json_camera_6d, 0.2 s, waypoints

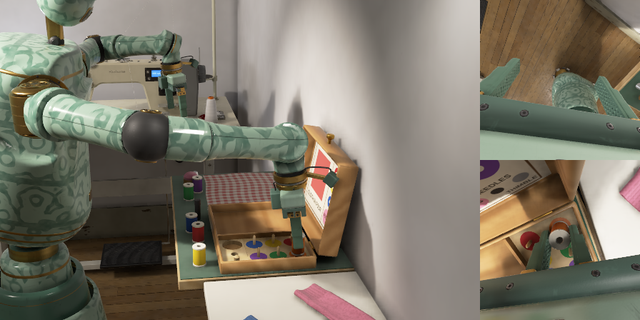R 121 165 1253, 13 94 31, -7 32 -94, 27. L -202 -163 1916, 9 92 37, 43 30 -85, 110. Base. Camera 619, 0 -94 -33
{"right": {"position": [0.121, 0.165, 1.253], "rotation": [0.989, -0.107, -0.105, -0.066, 0.322, -0.945], "gripper": 0.027}, "left": {"position": [-0.202, -0.163, 1.916], "rotation": [0.898, -0.234, 0.371, 0.430, 0.301, -0.851], "gripper": 0.110}, "base": [0.000, 0.000, 0.000]}

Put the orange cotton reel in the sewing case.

{"right": {"position": [0.121, 0.167, 1.253], "rotation": [0.989, -0.106, -0.107, -0.067, 0.320, -0.945], "gripper": 0.021}, "left": {"position": [-0.202, -0.163, 1.916], "rotation": [0.898, -0.234, 0.371, 0.430, 0.301, -0.851], "gripper": 0.110}, "base": [0.000, 0.000, 0.000]}
